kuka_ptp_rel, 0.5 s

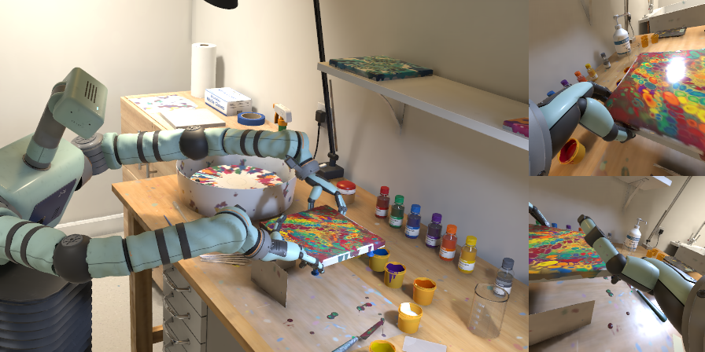R joints 112 48 -62 53 -100 55 -166, 826 -96 123, 7 56 -83, 98 11 16, 42, tips 99 28 39, 18 61 105, 3 104 102. L joints 123 42 -78 32 117 -65 53, 854 151 129, 7 -45 -89, -99 -17 0, 49, tips 13 -9 104, 18 -70 105, 4 -70 105. Torso joints 40. Camera 1035 -1252 799, -22 90 -37, 96 26 6

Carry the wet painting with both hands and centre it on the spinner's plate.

R: PTP_REL {A1 0.61, A2 1.24, A3 -1.24, A4 5.67, A5 -2.96, A6 -0.54, A7 6.73}
R: GRIP(44.0)
R: SET_thumb({thumb_x 0.0, thumb_y 0.2, thumb_z 0.1})
R: SET_index({index_x 0.0, index_y 0.9, index_z -0.4})
R: SET_middle({middle_x 0.9, middle_y 2.8, middle_z -1.5})
L: PTP_REL {A1 1.41, A2 7.22, A3 -6.01, A4 10.72, A5 2.44, A6 2.45, A7 3.50}
L: GRIP(48.1)
